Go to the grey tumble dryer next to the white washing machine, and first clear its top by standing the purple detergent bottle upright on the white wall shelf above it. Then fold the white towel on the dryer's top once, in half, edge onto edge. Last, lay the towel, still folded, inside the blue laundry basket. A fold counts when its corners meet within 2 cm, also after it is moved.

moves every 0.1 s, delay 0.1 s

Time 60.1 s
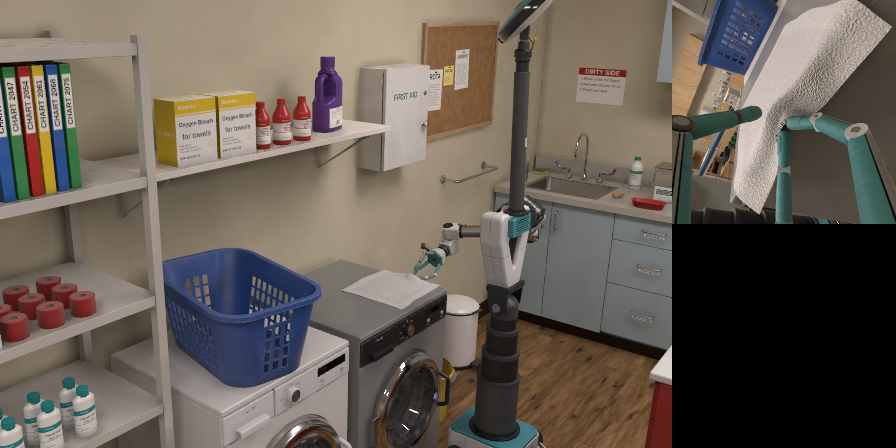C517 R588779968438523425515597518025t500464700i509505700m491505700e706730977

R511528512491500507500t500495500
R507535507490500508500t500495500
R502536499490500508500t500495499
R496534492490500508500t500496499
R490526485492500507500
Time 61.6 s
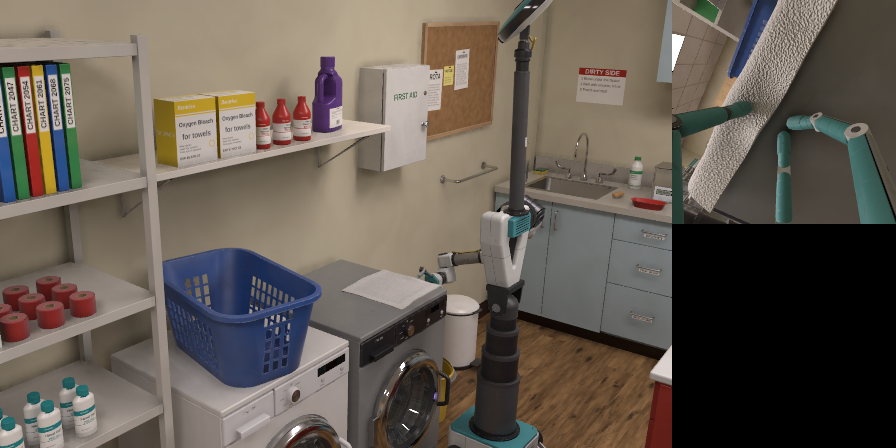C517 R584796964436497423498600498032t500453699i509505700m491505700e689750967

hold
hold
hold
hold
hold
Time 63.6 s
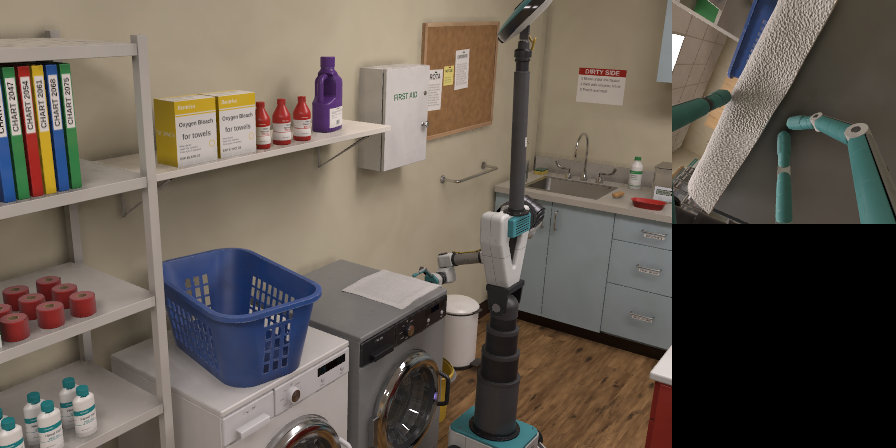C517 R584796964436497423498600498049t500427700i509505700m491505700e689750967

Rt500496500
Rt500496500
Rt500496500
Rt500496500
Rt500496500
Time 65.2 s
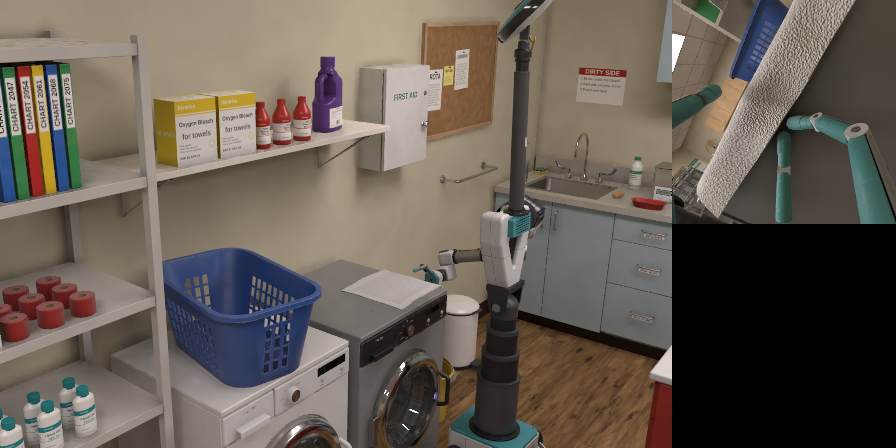C517 R584792964436497423498600498056t500417700i509505700m491505700e692749968

R502477501502500498500
R504477503504500497500
R505479504505500497500
R505480505505500496500
R505482505505500496500
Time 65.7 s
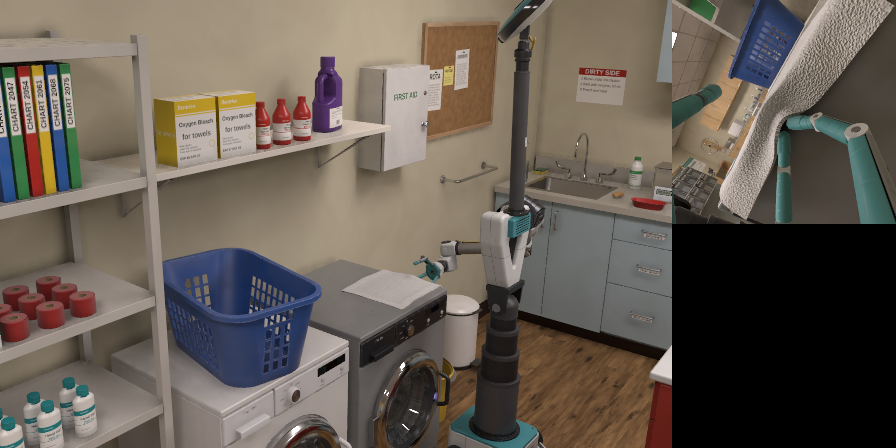C517 R585784965436502423501600502056t500417700i509505700m491505700e698744970

R505484504505500496500
R505486503505500496500
R503490502
hold
hold
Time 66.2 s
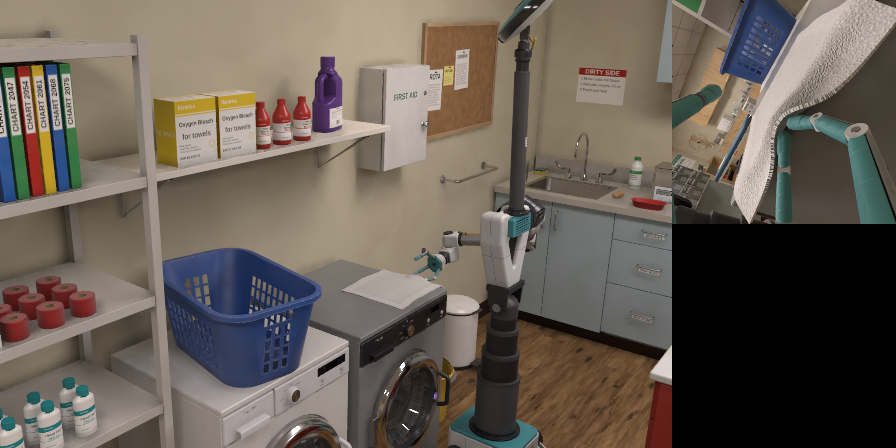C517 R587780967436510423506599508056t500417700i509505700m491505700e703738973

hold
hold
hold
hold
hold
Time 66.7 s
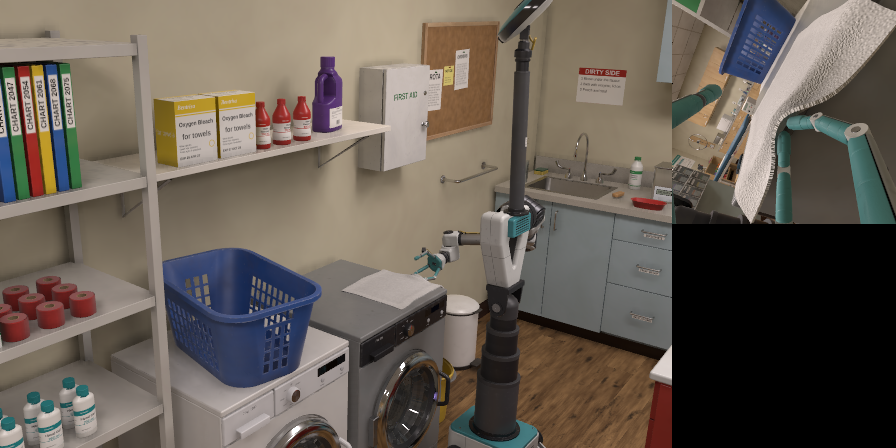C517 R587779967437510423506599508056t500417700i509505700m491505700e703738973

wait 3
Rt500508502
Rt500509502
Rt500509502
Rt500509501
Rt500509501
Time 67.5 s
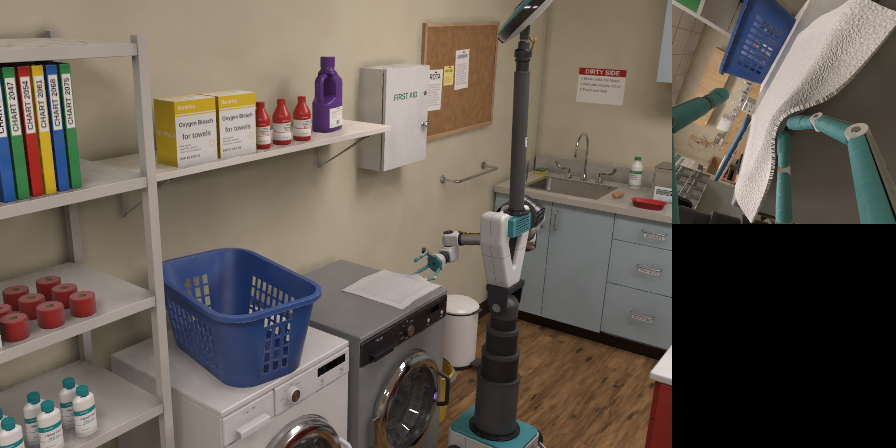C517 R587779967437510423506599508050t500426702i509505700m491505700e703738973

Rt500509501
Rt500509501
Rt500509501
Rt500509501
Rt500509500
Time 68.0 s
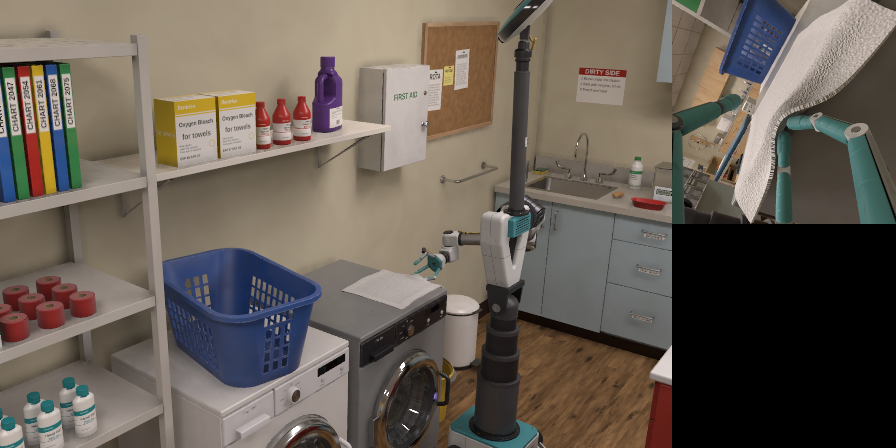C517 R587779967437510423506599508041t500441703i509505700m491505700e703738973

Rt500509500
Rt500509500
Rt500509500
Rt500509500
Rt500507496i499499500m502499500
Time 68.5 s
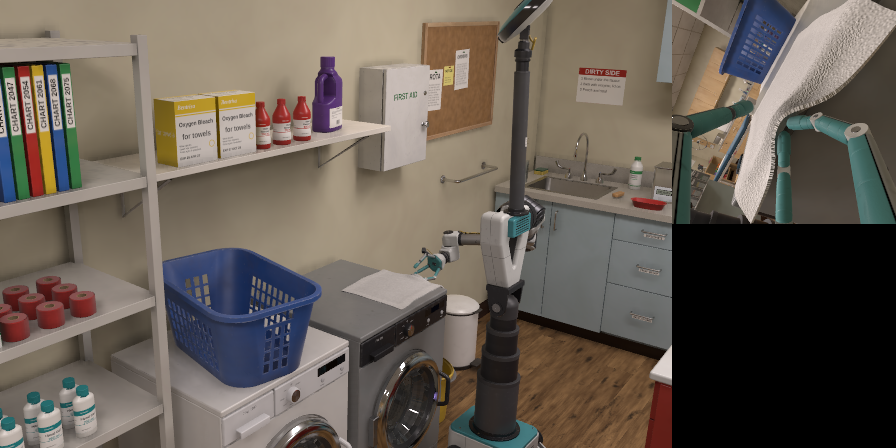C517 R587779967437510423506599508031t500455704i509505700m491505700e703738973

Rt500510496
Rt500512497
Rt500514499
Rt500513500
Rt500513500
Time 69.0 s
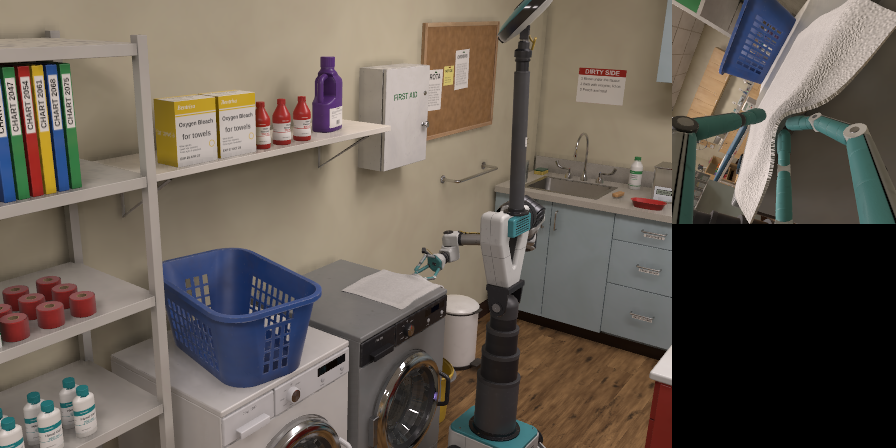C517 R587779967437510423506599508017t500473700i508505700m493504700e703738973

Rt500512500
Rt500502499i496498499m504498499
Rt500504498i489494497m511494497
Rt500507497i484491494m516490494
Rt500510497i485491494m515491494
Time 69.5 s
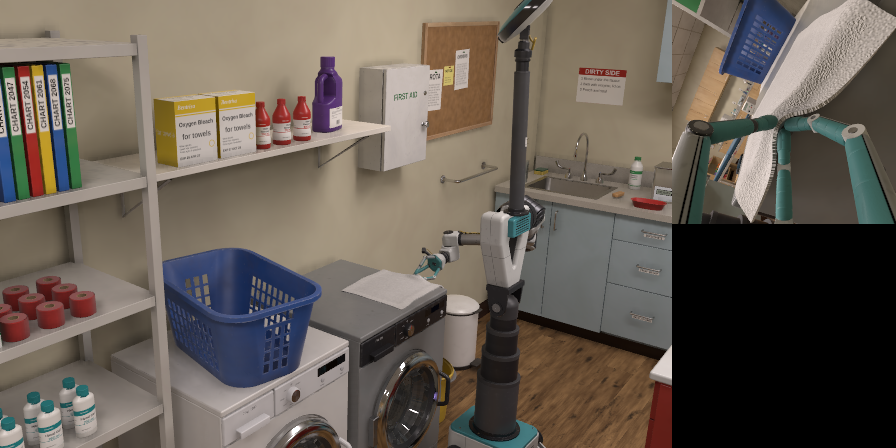C517 R587779967437510423506599508004t500486699i505503699m495503699e703738973

hold
hold
hold
hold
hold
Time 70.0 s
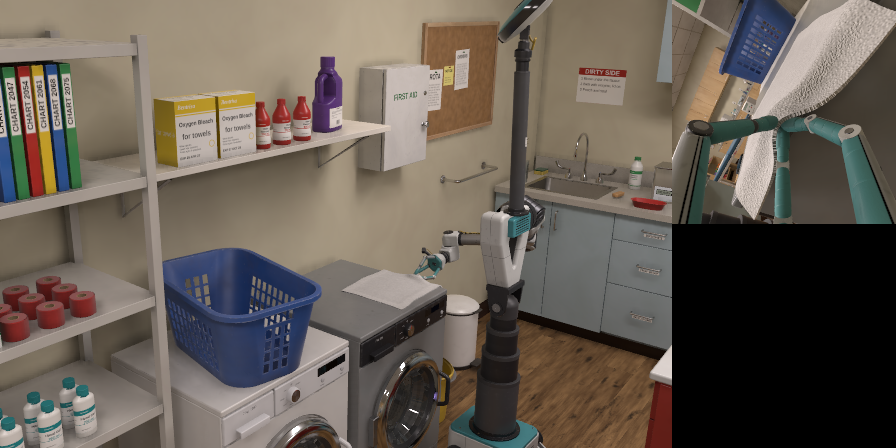C517 R587779967437510423506599508001t500487699i504501699m496501699e703738973

hold
hold
hold
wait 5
Re498495504
Re497488509
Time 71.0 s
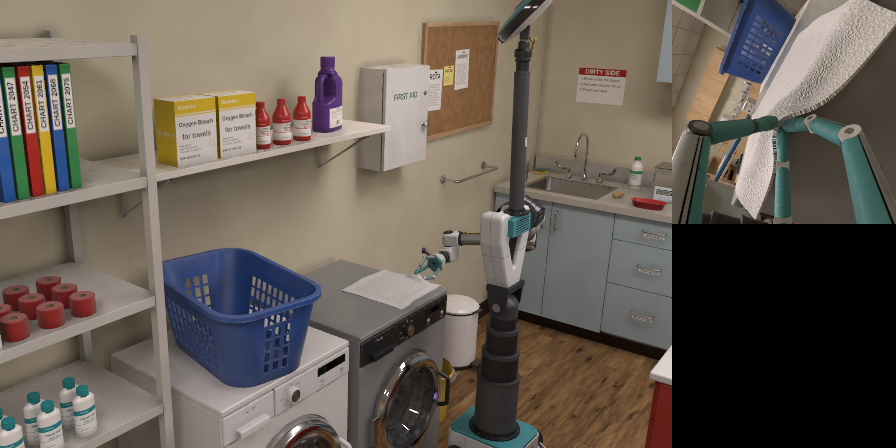C517 R587779967437510423506599508001t500487699i504501699m496501699e703738973

Re496482513
Re495480513
Re494480513
Re493480512
R501497499501500499500e495480512
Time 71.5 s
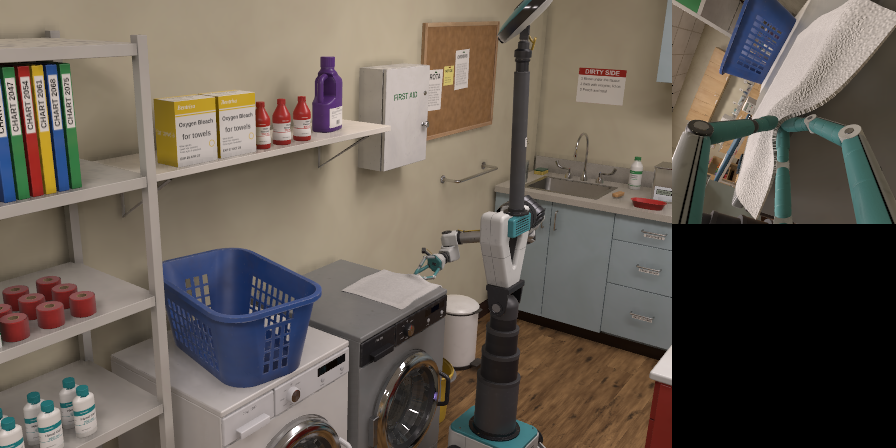C517 R587779967437510423506599508001t500487699i504501699m496501699e703732978

R499490497505500496500e503480509
R497481494509500493500e512479507
R494470490513500490500e519474506
R491462486516500487500e520468507
R487457482517500487500e515466508
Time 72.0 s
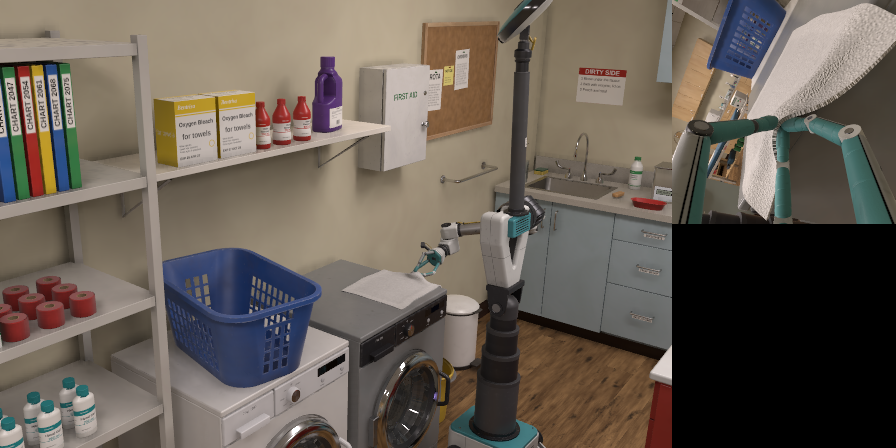C517 R586775965438522425514598517001t500487698i504501699m496501699e705723981

R484455478516500488500e508467509
R481455474515500489500i486493494
R479457472515500489500
R477460469515501488500
R475463467516501487500
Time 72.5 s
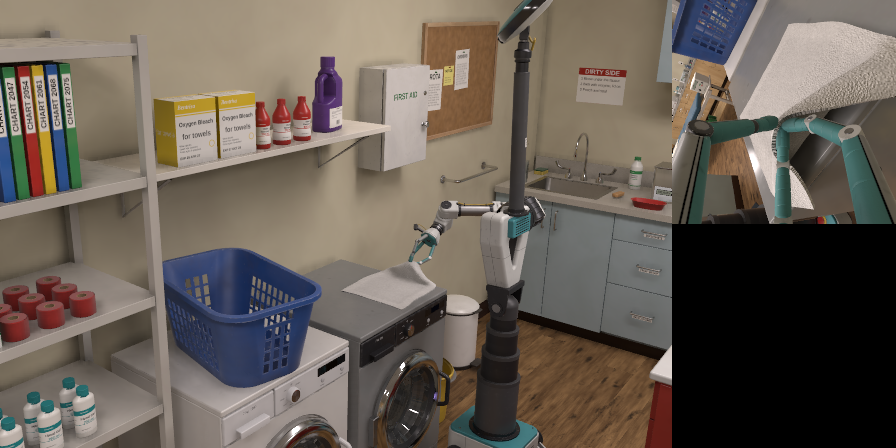C517 R579760957444548432530588538001t500487698i504501699m496501699e708710985

R473467464516501487500
R471470462517501487500
R469475460517501487500e448486510
R469479459518501486500e439483509
R468484458519501485500e429482506
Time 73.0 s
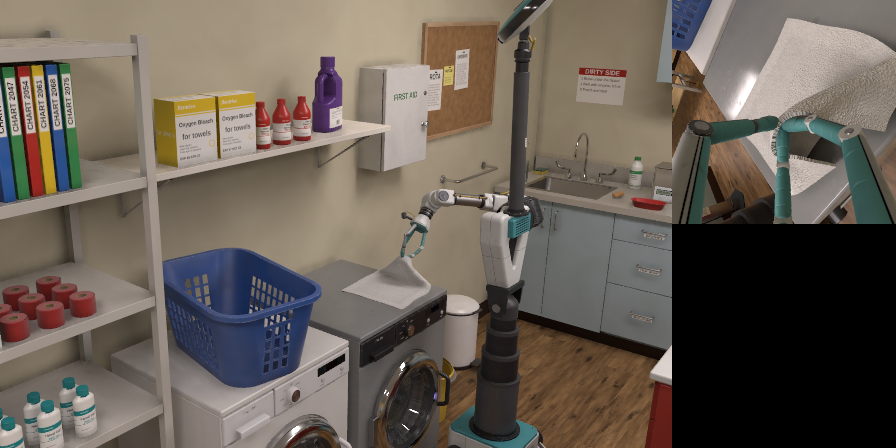C517 R569750944455571446545570555001t500487698i504502699m496501699e695705989

R467489457519501485500e423481502
R467494457519501485500e416482495
R468497458519500486500e417478490
R475499464515499489500e433463489
R482501474511500492500e454444490
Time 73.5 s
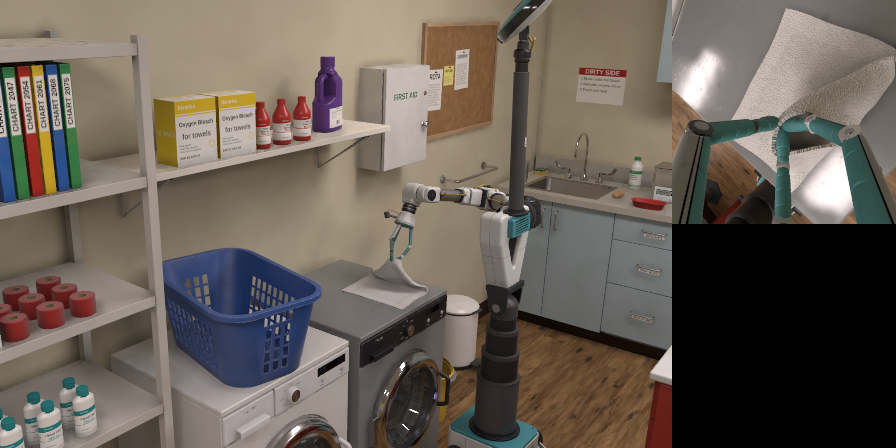C517 R557748929472590467557543570001t500487698i504502699m496501699e663697990

R489502478508499494500m515493493e469422489
R492503482506499495500e474402481
R493503490506501496500e477395472
R493502496506502496500e480413470
R493501497506502496500e477440470
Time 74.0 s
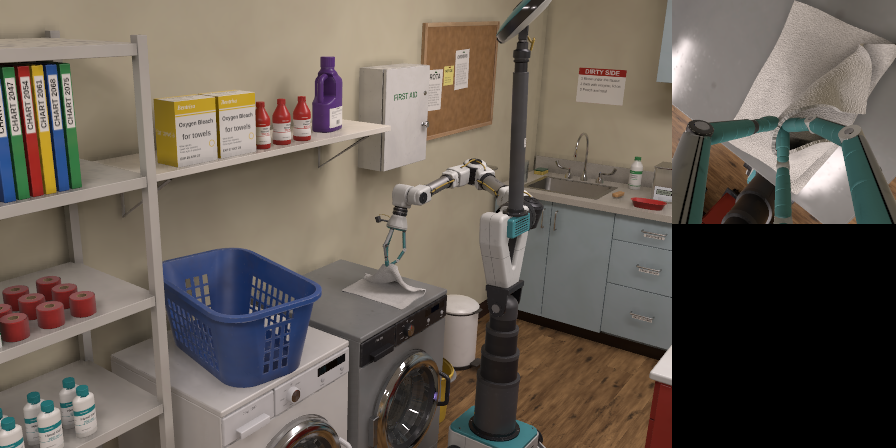C517 R552750922481595476559531574001t500488698i504502699m496501699e646667983

R488505487509501493500e460444455
R482511477513500489500e440443433
R476516470517500487500e427446413
R475520468520500485500e425464407
R476524470520500485500e429486409
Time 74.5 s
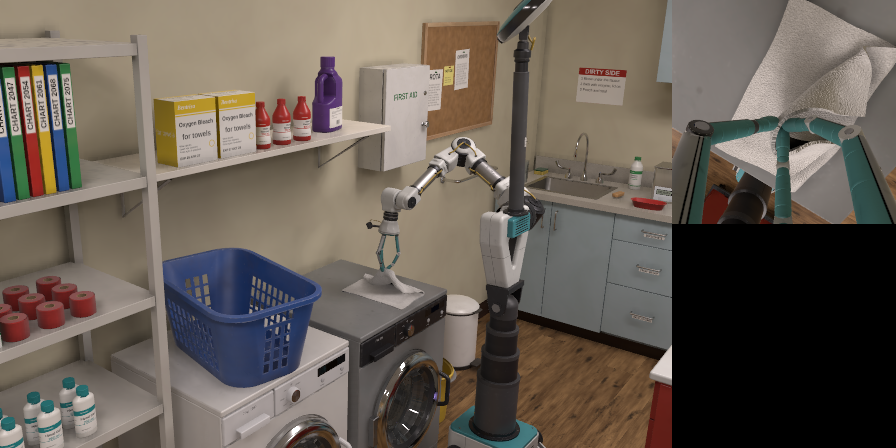C517 R547754917493599491563512577001t500488698i504502700m496501699e628641963

R478526472520500485500e435506416
R481529474520500485500e441521422
R483530476520500485500i486492493e446534427
R485531478520500485500
R487531480519500486500e458554442
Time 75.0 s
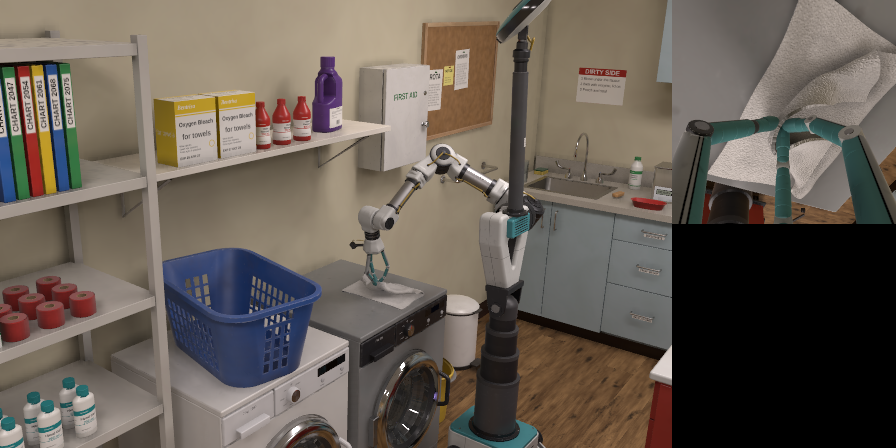C517 R540765909515597518562477575001t500488698i504502699m496501699e602642929

R491524485514500489500e471547460
Re484530478
R499504496504500498500
hold
hold
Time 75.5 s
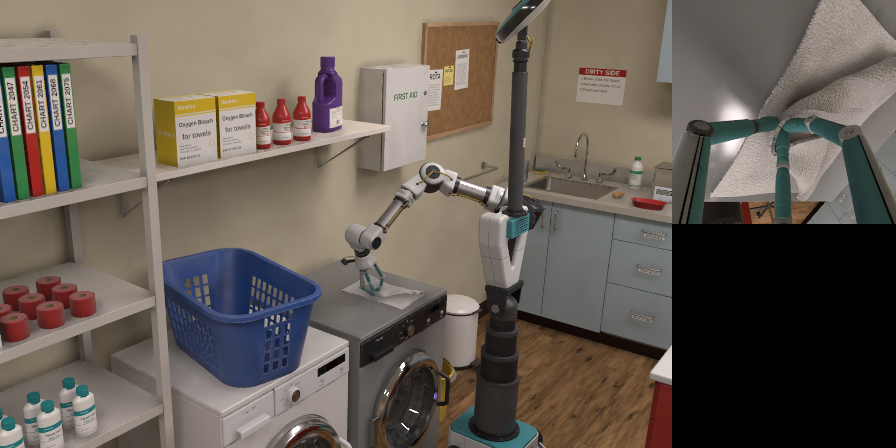C517 R537772905526591532558459570001t500488698i504502699m496501699e590657913

hold
hold
hold
R502499501
hold
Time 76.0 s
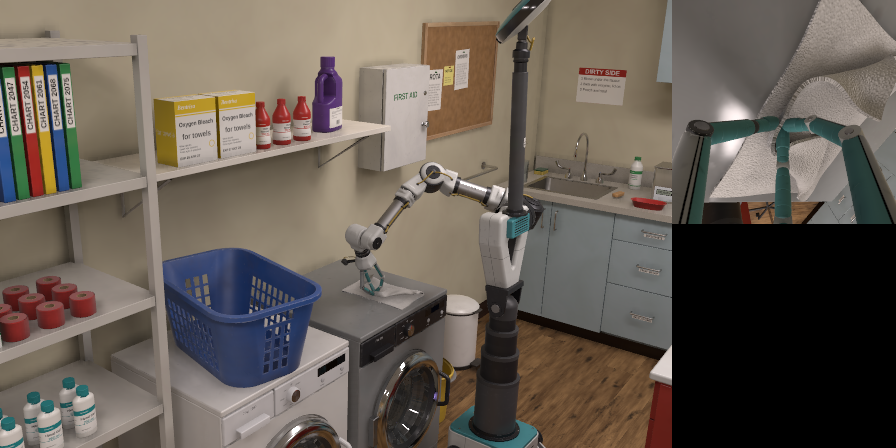C517 R537772905526591532558459570001t500488698i504502699m496501699e590657913

hold
R501500500
hold
hold
hold
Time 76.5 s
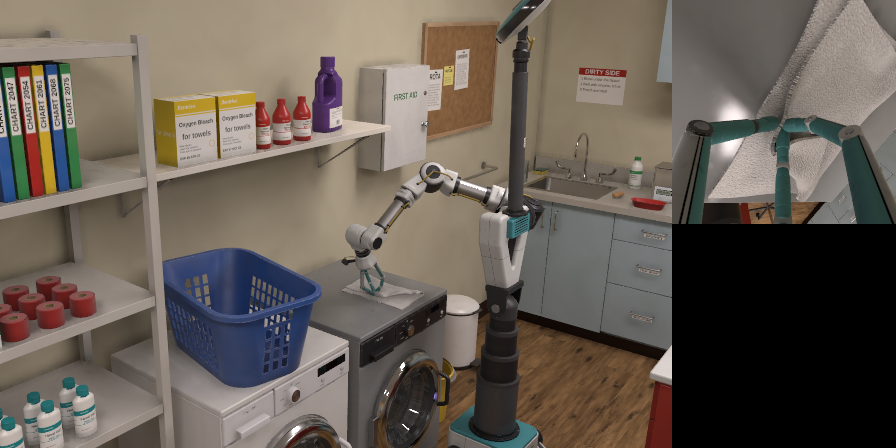C517 R538772906526591532558459570001t500488698i504502699m496501699e591657913

R501498499
hold
Re500504503
R501498499e501506503
Re501507504
Re502507503
Re502507504
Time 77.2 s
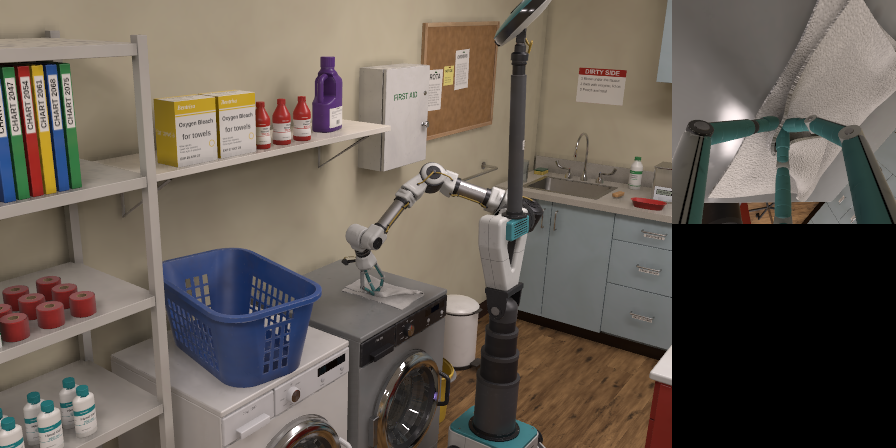C517 R538772906526591532558459570001t500488698i504502699m496501699e591658914

Re502509504
R500498500e502509504
Re502510504
Re501509504
R501499499e501509504
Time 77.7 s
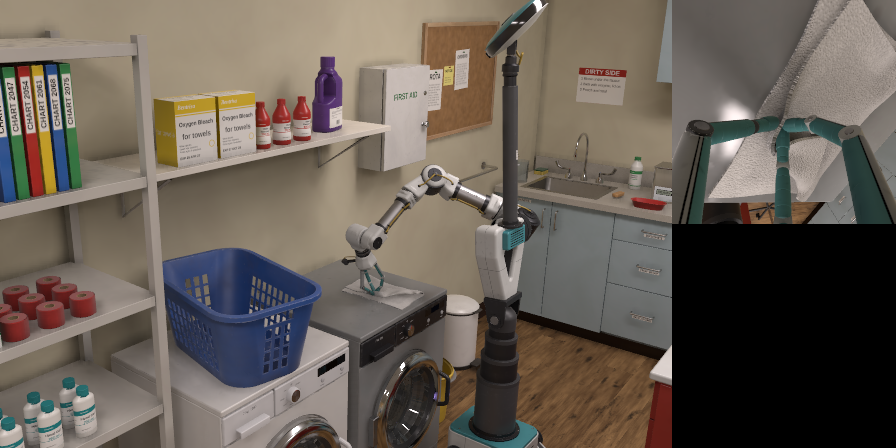C517 R538772906526591532558459570001t500488698i504502699m496501699e592660916

R501500499e500508503
hold
hold
hold
hold
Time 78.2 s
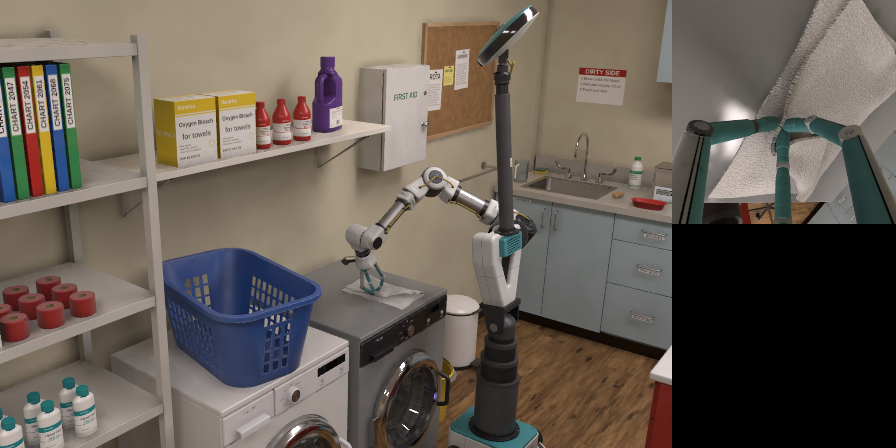C517 R538772906526591532558459570001t500488698i504502699m496501699e593662917

hold
R499505498503500497500
R497509497505500495500e488523490
R497509496e488523492
hold
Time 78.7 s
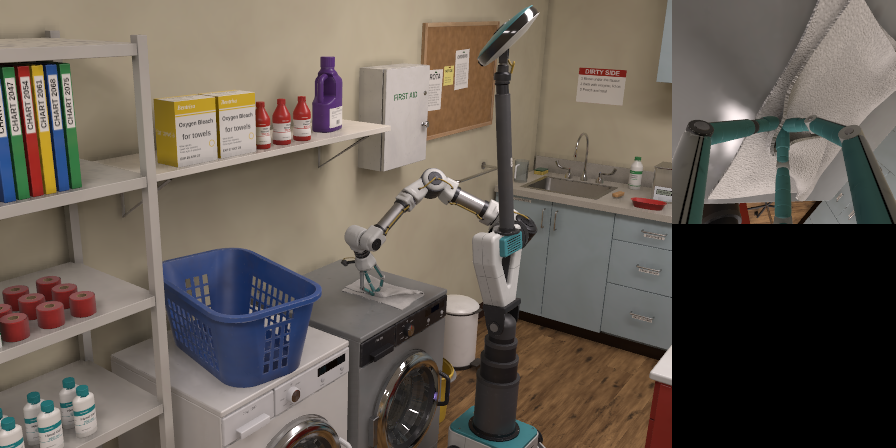C517 R538773905528590534557456569001t500488698i504502699m496501699e591664915

hold
hold
hold
hold
hold
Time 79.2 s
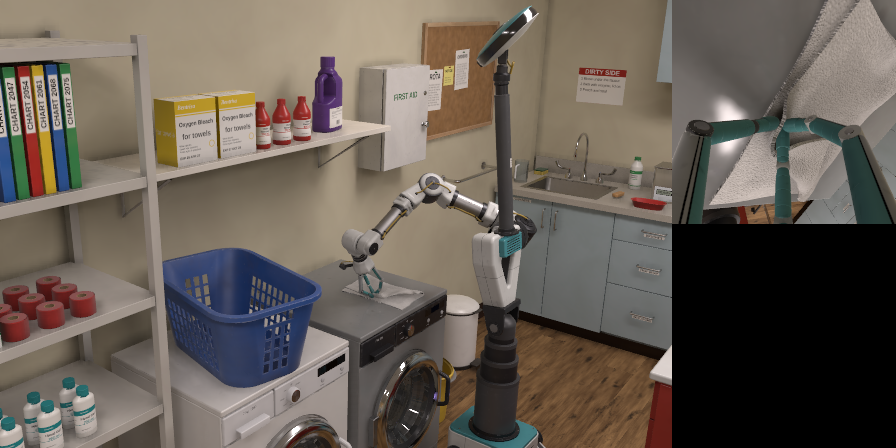C517 R537775905530588536556453568001t500488698i504502699m496501699e589668914

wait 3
R500498497499499501500
R499497495497498502500
R498495493496497503500
R497495492495496504500
R497496491495496504500
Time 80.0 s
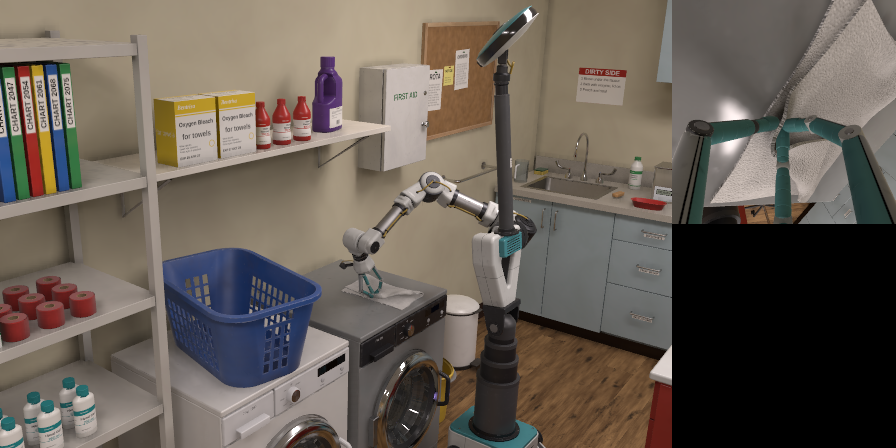C517 R536774904527590534555456571001t500488698i504502699m496501699e590667915

R496499490495497504500
R495501489495498504500
R495503489495498504500
R496503492
hold
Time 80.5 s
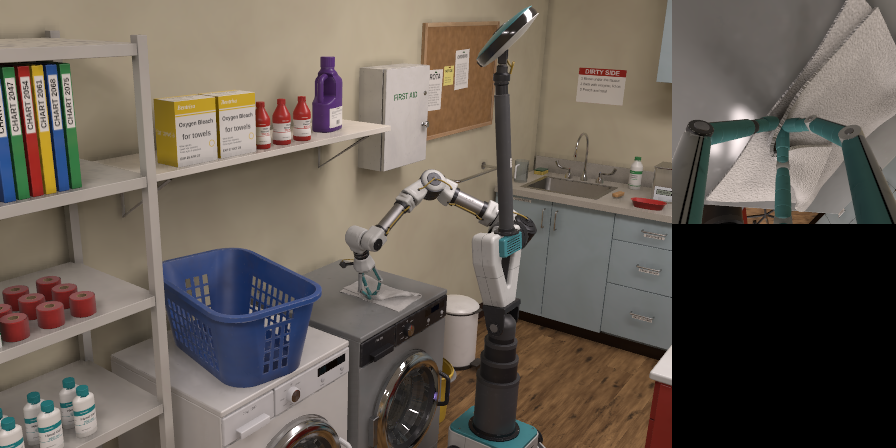C517 R534774899521593529555464576001t500488698i504502699m496501699e591665917

hold
hold
hold
R503490502497499502500
R506482505495499504500
R508474508492498505500
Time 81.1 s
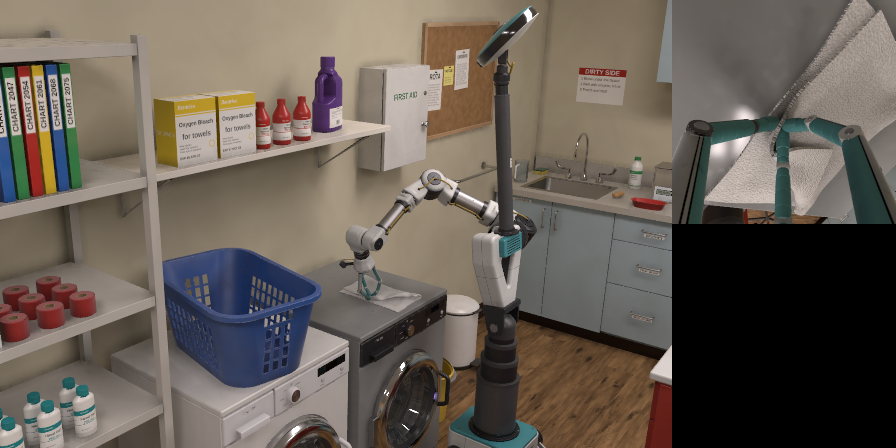C517 R533774899519594527554467577001t500488698i504502699m496501699e592665918

R509471509491498506500e524475531
R509470509491498506500
R507471507491498506500
R503478499494498504500
R498487492497498501500
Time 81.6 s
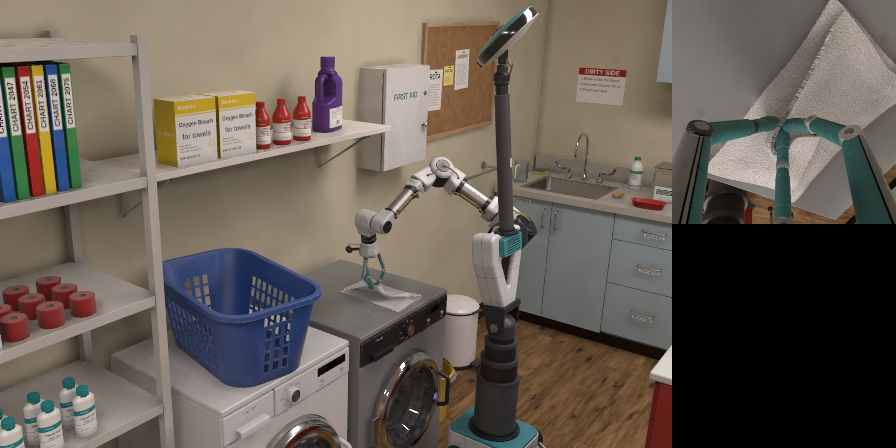C517 R536763902510598516554481582001t500487698i503502699m496501699e601655930

R493500485501497499500
R491510482504497497500
R491518483505498496500
R492521485506499497500
R493522487505499497500
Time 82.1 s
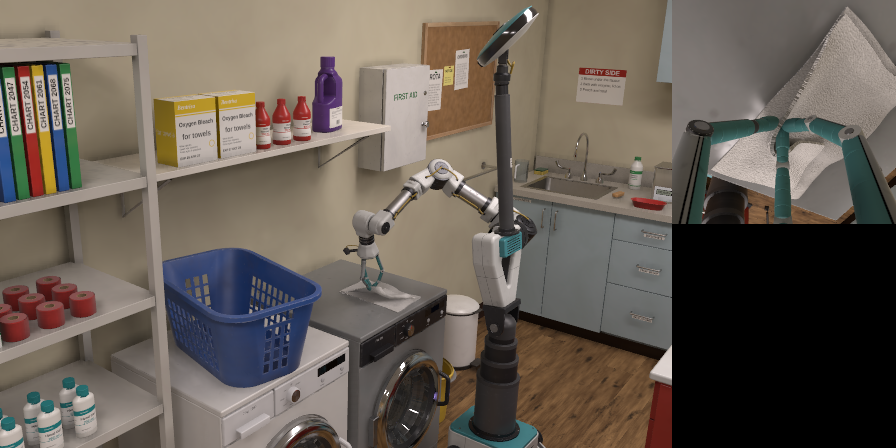C517 R533765897512598518551478583001t500487698i503502699m496501699e599657927

R494522489505499498500
R495521491504500498500e486517481
R496520493504500499500
R497513495
hold
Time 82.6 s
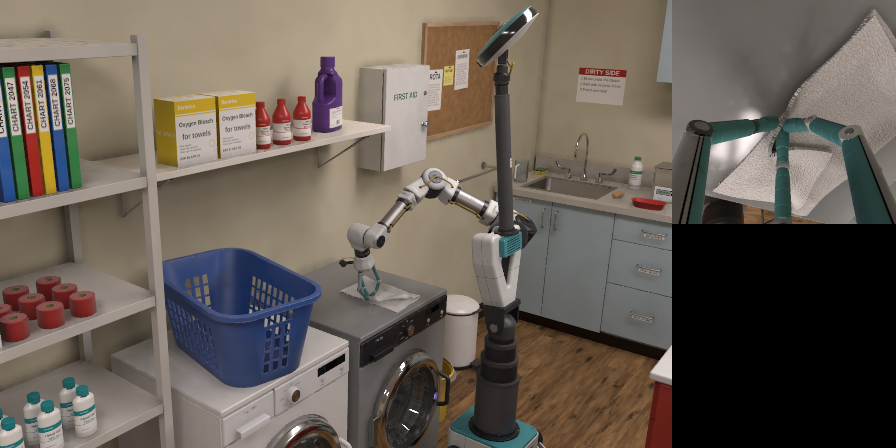C517 R531774894515596524550471582001t500487698i503502699m496501699e592664918

R500502499
R501500499500500500500
R501500499
hold
Rt500494501i503502500m498503500
hold
Ri503502499m498503499
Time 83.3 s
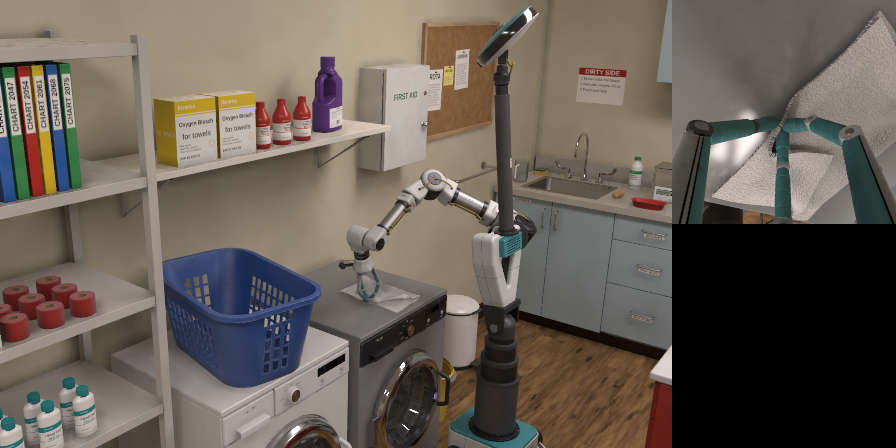C517 R531775894515596525550471582002t500487698i504502699m495501699e591665917

Rt500495500i503502499m498502499
Rt500495500i503502499m497502499
Rt500495500i504503500m496502499
Rt500494500i505503500m496502500
Rt500494501i505503501m495503501
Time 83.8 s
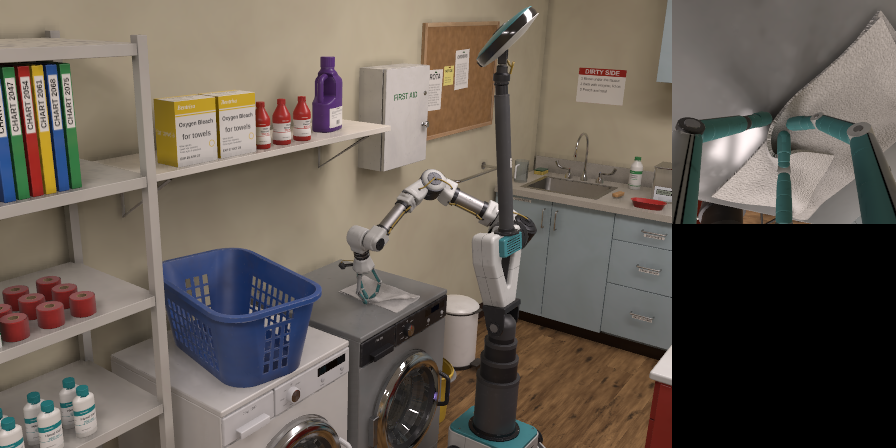C517 R531775893515596525550471582016t500477699i509505698m491505698e591665917

Rt500494500i506503501m494503501
Rt500494500i506503501m495503501
Rt500495500i505503501m495503501
Rt500494500i505503500m495503500
Rt500494500m495503500
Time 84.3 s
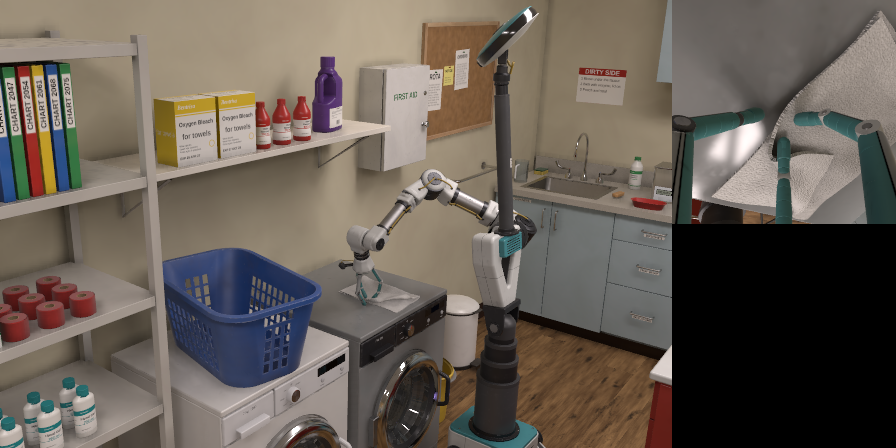C517 R531775893515596525550471582035t500468699i518510699m484509699e591665917

Rt500494500i502501500
hold
hold
R501488499t500505500i509505500m491505500
R500477499t500499500i514508500m486508500
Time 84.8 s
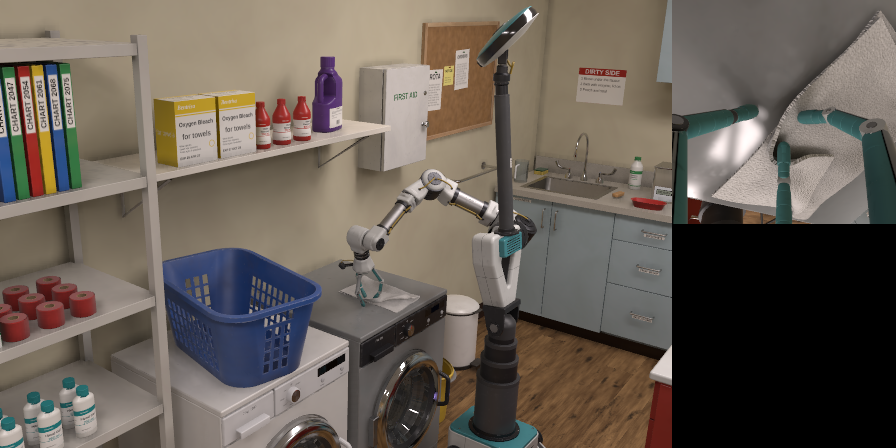C517 R531775893515596525550471582046t500461699i521512699m479512699e591665917

R500464499t500493500i517510500m483510500
R501457502499499500500t500485500i516509500m484510500
R503453511496497501500t500483500i516509500m484509500e518477518
R506452522493494503500t500483500i515509500m485509500
R510453536489492505500t500483500i515509500m485509500
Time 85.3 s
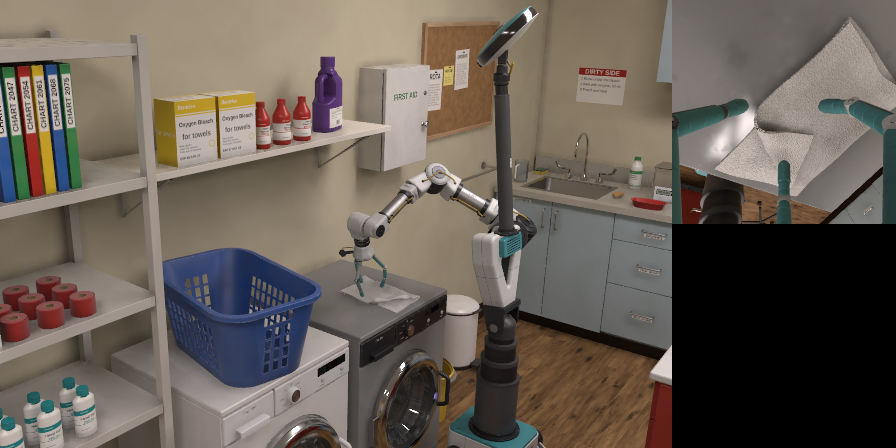C517 R531761895514596523549473583094t500446700i546527700m454527699e595659919

R512455545486490506500t500483500i515509500m485509500
R513459550485489507500t500483500i515509500m485509500
R513462550486489506500t500483500i515509500m485509500e546491564
R511469541488490505500t500483500i515509500m485509500
R509476530491493504500t500488500i512506500m488506500
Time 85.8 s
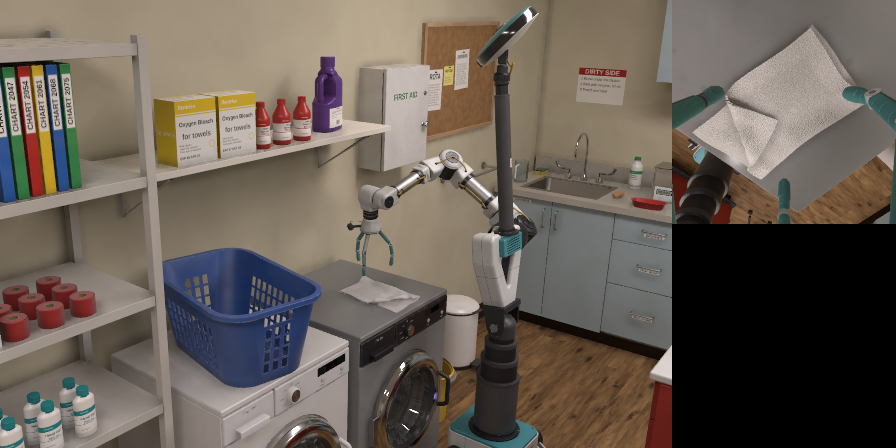C517 R534744912503600507538493592151t500417700i570541700m429541700e611650943

R505486516
R502493507498498501500i502501500
hold
hold
hold
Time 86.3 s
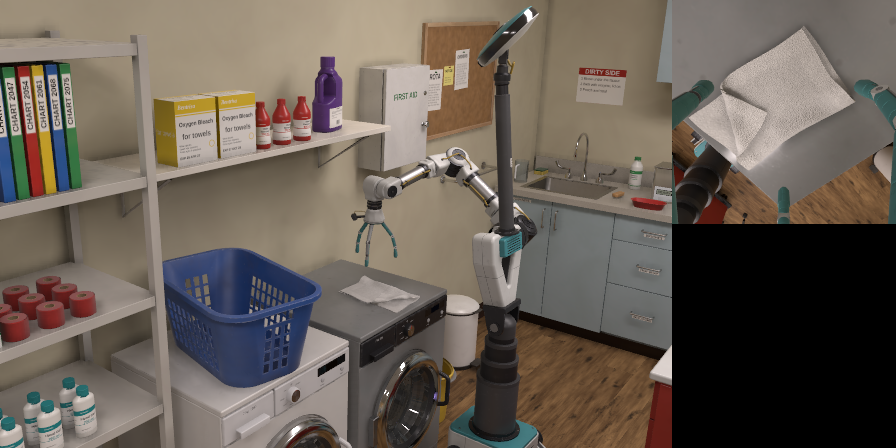C517 R536740918500600500533500594171t500408700i580546700m420546700e619650952

hold
hold
R500499498
hold
R500499497
hold
R500499498
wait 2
Rt500491497i499499500m501500500
hold
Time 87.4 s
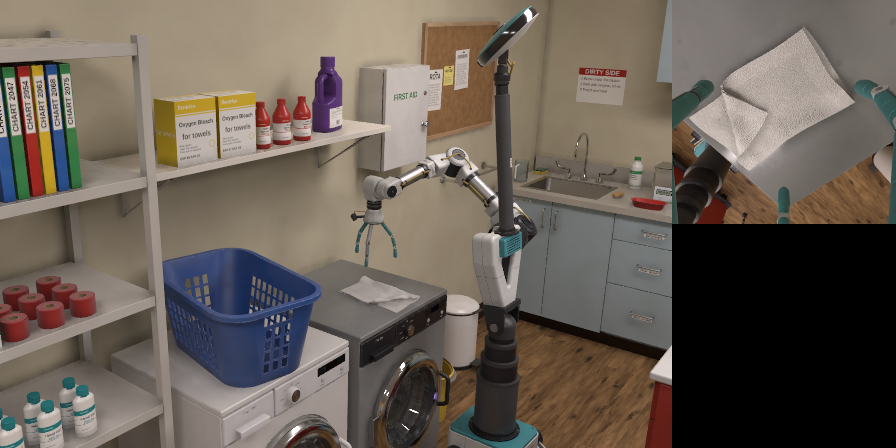C517 R536740917500600500533499594171t500408700i580546700m420546700e619650952

Rt500491497
Rt500491497i499500500m501499500
Rt500491497m501499500
Rt500491496
Rt500492496
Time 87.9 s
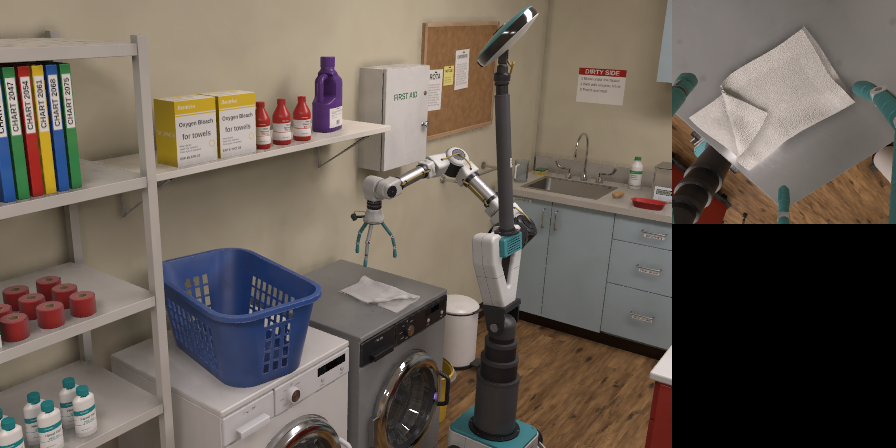C517 R536740917500600500533499594175t500392694i578545700m422545700e619650952

Rt500492496
Rt500492496
Rt500492496
Rt500492496
Rt500492495
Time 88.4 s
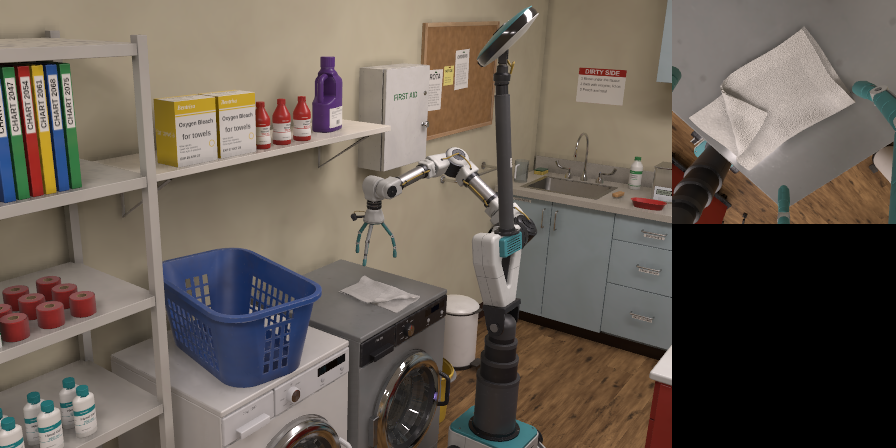C517 R536740917500600500533500594175t500378688i578545700m422545700e619650952

Rt500492495
Rt500492495
R502504498500502500500t500493496
R505512498500505500500t500494496
R508523498500509500500t500496497
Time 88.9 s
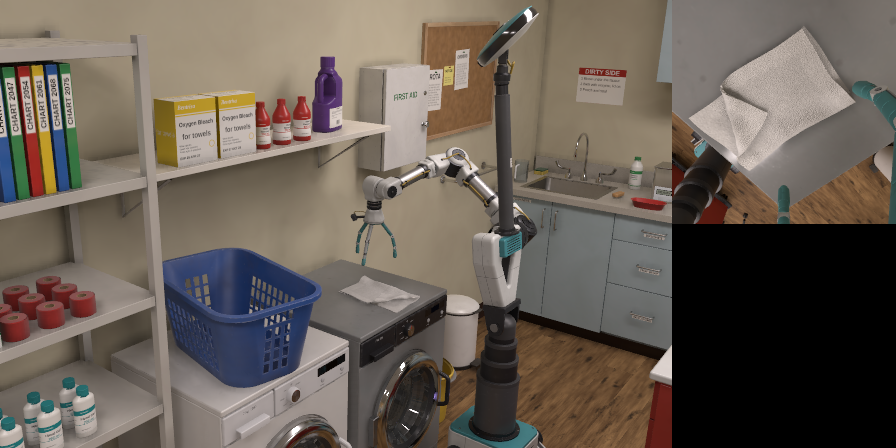C517 R536740917500600500534499594175t500366680i578545700m422545700e619650952

R511532499500512500500
R514539498500514500500t500499499e500504504
R516542498500516500500e500503503
R516543498500517500500
R516543498500517500500
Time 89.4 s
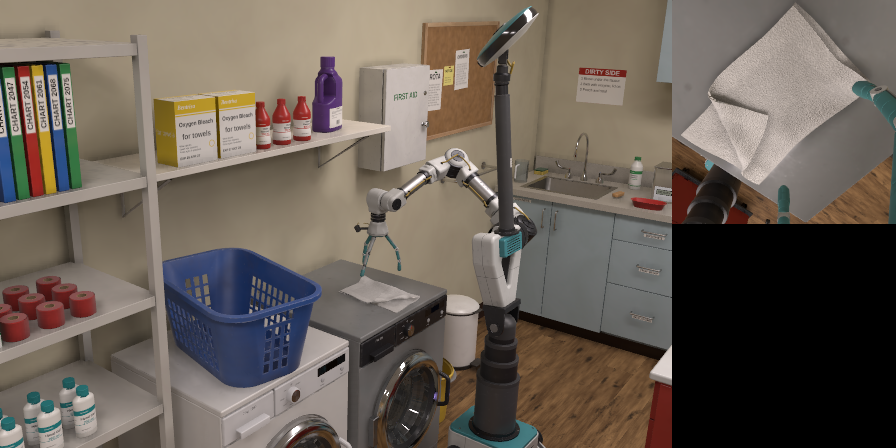C517 R541754917500600500550500587175t500363677i578545700m422545700e619651953

R515543498500516500500e495498492
R515542498500515500500e492484473
R512537498500512500500e490479463
R508530499500508501500e489484466
R504524500e490494478
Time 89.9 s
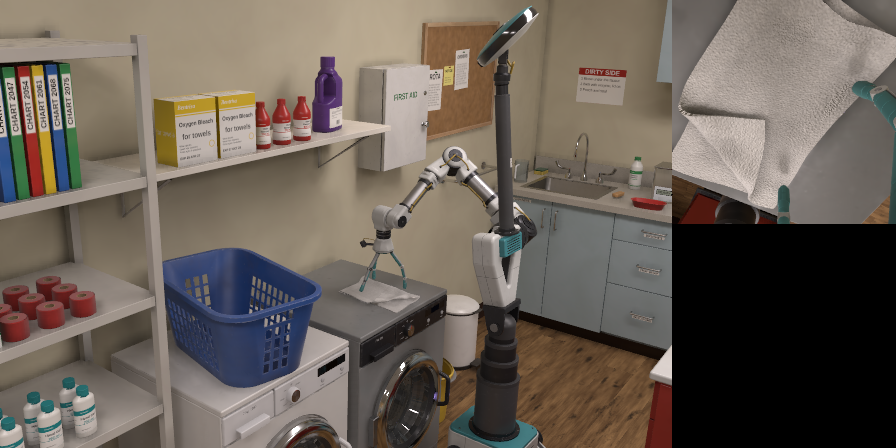C517 R546771917501600500567500574175t500362677i578545700m422545700e617648947

R502520501
R501514500
hold
hold
R500504499500500500500
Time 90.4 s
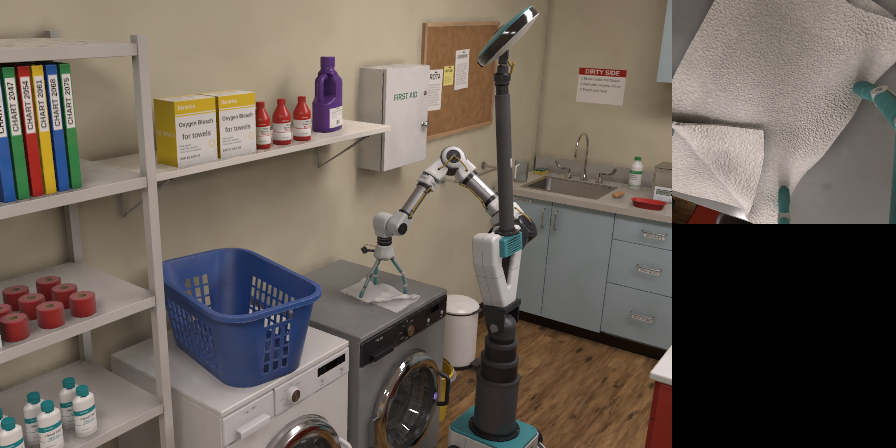C517 R547777917500600500569500573175t500362677i578546700m422545699e614646941

hold
hold
R503503499500496501500
R505503499499491501500i500499500
R506503500499486501500
